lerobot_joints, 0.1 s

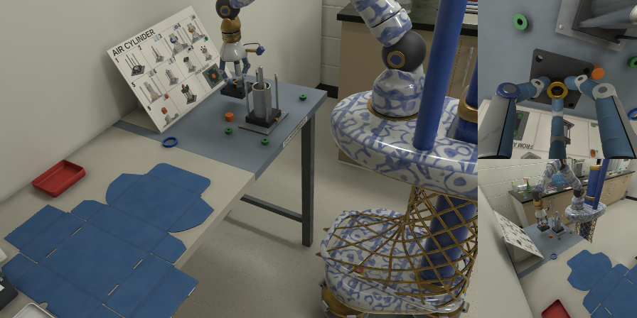R joints 4 37 20 90 -14 57 -56, 558 94 913, -1 0 -100, 22 97 0, 23, tips 0 -20 147, 17 10 147, -16 10 146. Torso joints 506. Base. Camera -215 1106 1580, 49 -62 -61, -82 -56 -10
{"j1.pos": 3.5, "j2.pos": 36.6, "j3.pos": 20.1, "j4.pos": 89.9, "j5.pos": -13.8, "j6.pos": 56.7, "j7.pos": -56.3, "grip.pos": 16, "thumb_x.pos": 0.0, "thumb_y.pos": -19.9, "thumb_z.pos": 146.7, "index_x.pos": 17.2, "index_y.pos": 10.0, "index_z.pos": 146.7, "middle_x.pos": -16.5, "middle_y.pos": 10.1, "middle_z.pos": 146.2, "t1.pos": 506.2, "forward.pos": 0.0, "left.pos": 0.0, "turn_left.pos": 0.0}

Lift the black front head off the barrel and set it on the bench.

{"j1.pos": 3.0, "j2.pos": 40.0, "j3.pos": 19.1, "j4.pos": 91.2, "j5.pos": -15.2, "j6.pos": 51.6, "j7.pos": -55.6, "grip.pos": 6, "thumb_x.pos": 0.0, "thumb_y.pos": -6.6, "thumb_z.pos": 140.7, "index_x.pos": 0.7, "index_y.pos": -0.2, "index_z.pos": 137.4, "middle_x.pos": -0.8, "middle_y.pos": 1.0, "middle_z.pos": 137.4, "t1.pos": 506.3, "forward.pos": 0.1, "left.pos": 0.0, "turn_left.pos": 0.0}
